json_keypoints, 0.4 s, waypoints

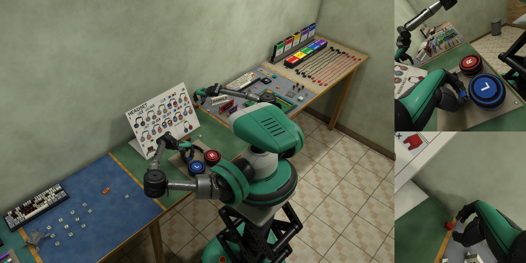R 753 -288 56, 22 -8 -97, 97 11 21, 28, tips 15 25 124, 24 68 125, 6 68 125, -10 40 66, -21 39 60. L 424 97 63, -23 -5 -97, -4 100 -5, 12, tips 15 -33 125, 23 -59 125, 6 -60 125, -10 -43 56, -22 -41 51. Base. Camera -488 874 1426, 53 -49 -70, -68 -73 0
{"right": {"points": [727.5, -279.2, 173.0, 730.1, -291.0, 51.2, 776.9, -285.6, 61.2], "thumb": [15.2, 25.2, 124.3], "index": [23.6, 68.1, 125.5], "middle": [6.4, 68.5, 125.2], "ring": [-9.8, 40.5, 66.0], "little": [-21.3, 39.2, 59.7]}, "left": {"points": [451.0, 103.8, 179.8, 423.3, 113.1, 62.3, 424.4, 81.4, 63.8], "thumb": [15.0, -33.0, 124.5], "index": [23.5, -59.3, 125.5], "middle": [6.3, -60.3, 125.1], "ring": [-10.2, -42.5, 56.0], "little": [-21.7, -41.5, 51.3]}, "base": [0.0, 0.0, 0.000]}

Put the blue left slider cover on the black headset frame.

{"right": {"points": [741.2, -269.3, 145.0, 742.8, -281.9, 23.2, 790.4, -279.7, 33.3], "thumb": [15.2, 24.6, 124.8], "index": [23.6, 68.3, 125.3], "middle": [6.4, 68.7, 125.7], "little": [-21.0, 38.5, 59.2]}, "left": {"points": [448.7, 104.4, 169.2, 420.9, 108.2, 52.1, 421.7, 88.2, 53.0], "thumb": [16.0, -42.8, 121.4], "index": [22.8, -54.3, 123.5], "middle": [6.5, -56.3, 123.1], "ring": [-10.7, -42.1, 56.3], "little": [-21.3, -41.5, 51.4]}, "base": [0.1, 0.1, 0.000]}
